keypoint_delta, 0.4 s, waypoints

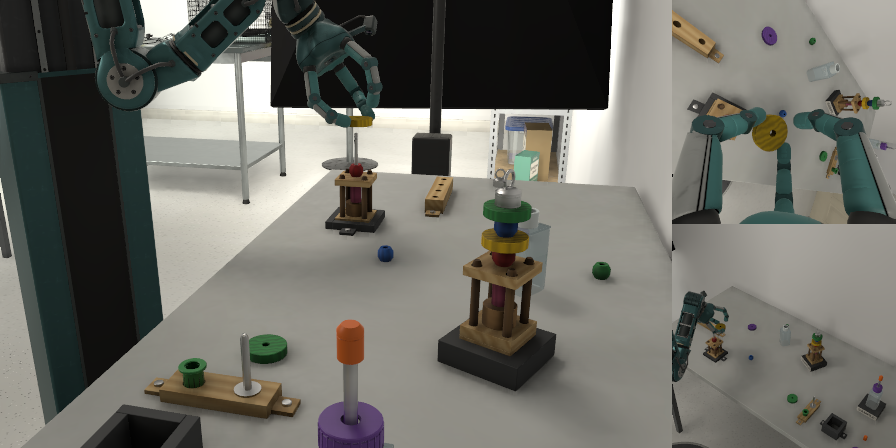R 38 173 1033, 50 75 -42, -26 -33 -90, 42, tips 0 -33 152, 19 11 149, -29 17 151. Base. Camera 372, 0 33 94, 100 1 0

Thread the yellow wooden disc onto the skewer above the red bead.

R499509534498496491508506517t500508498i500500499m509494497
